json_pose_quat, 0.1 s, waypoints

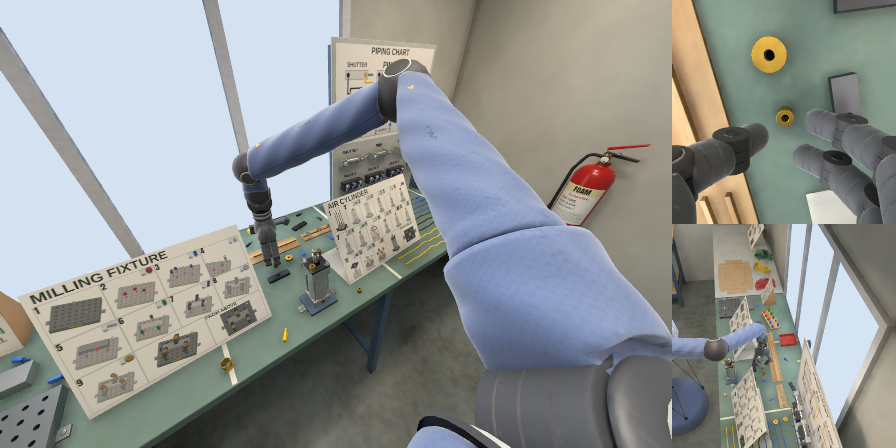R 802 -130 52, 0 -1 -100, -99 13 0, 24, tips 0 -24 176, 15 26 178, -15 19 176. Base. Camera 136 -46 632, 73 -39 -57, -47 -88 0
{"arm": {"position": [0.802, -0.130, 0.052], "rotation": [0.003, 0.658, -0.753, 0.000], "gripper": 0.024, "thumb": [0.000, -0.024, 0.176], "index": [0.015, 0.026, 0.178], "middle": [-0.015, 0.019, 0.176]}, "base": [0.000, 0.000, 0.000]}

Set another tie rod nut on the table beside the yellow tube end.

{"arm": {"position": [0.798, -0.132, 0.080], "rotation": [0.004, 0.654, -0.757, 0.000], "gripper": 0.041, "thumb": [0.000, -0.033, 0.177], "index": [0.015, 0.031, 0.178], "middle": [-0.015, 0.030, 0.178]}}
